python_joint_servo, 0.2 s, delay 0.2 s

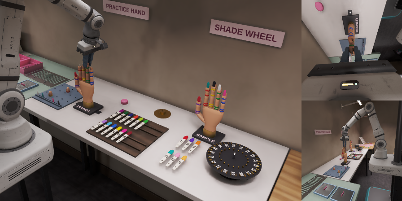R joints 1 12 113 19 56 -102, 505 54 1047, 0 28 -96, -100 0 -1, 16. Torso joints 490. Base. Camera -357 -896 1558, 72 49 -49, 58 -82 4
arm.servo_j([0.017, 0.210, 1.976, 0.338, 0.984, -1.785])
arm.gripper.move(0.016)
torso.move(0.490)
base.move(0.000, 0.000, 0.000)

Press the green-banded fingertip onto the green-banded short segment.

arm.servo_j([0.015, 0.212, 1.980, 0.337, 0.978, -1.785])
arm.gripper.move(0.027)
